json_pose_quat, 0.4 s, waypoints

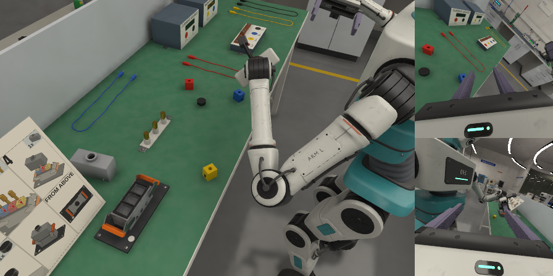R 341 -147 308, -33 94 -7, 93 33 14, 128. L 470 87 189, 48 -73 -49, -40 -68 62, 56. Base. Camera 4 877 753, 45 -54 -71, -74 -67 4
{"right": {"position": [0.341, -0.147, 0.308], "rotation": [0.526, -0.382, -0.624, -0.433], "gripper": 0.128}, "left": {"position": [0.470, 0.087, 0.189], "rotation": [0.393, 0.858, -0.089, 0.318], "gripper": 0.056}, "base": [0.000, 0.000, 0.000]}

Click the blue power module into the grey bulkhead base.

{"right": {"position": [0.340, -0.148, 0.308], "rotation": [0.527, -0.382, -0.624, -0.433]}, "left": {"position": [0.493, 0.013, 0.143], "rotation": [0.258, 0.936, -0.070, 0.229]}}
